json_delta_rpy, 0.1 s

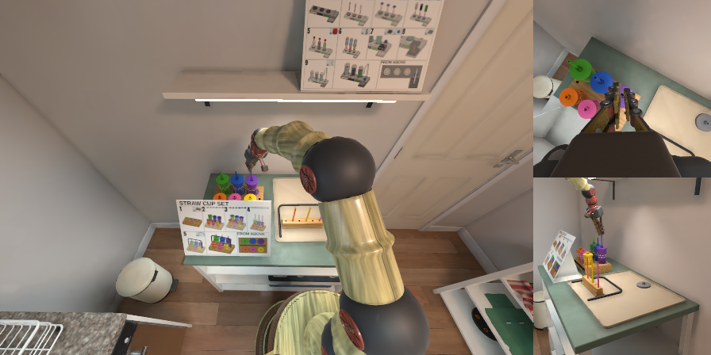R 710 279 274, 39 24 -89, 53 -85 0, 6. Base. Camera 57 195 916, 67 0 -75, 1 -100 0

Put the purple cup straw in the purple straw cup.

{"arm": {"position": {"x": 0.1, "y": 0.1, "z": -13.1}, "grip": 0.00}}
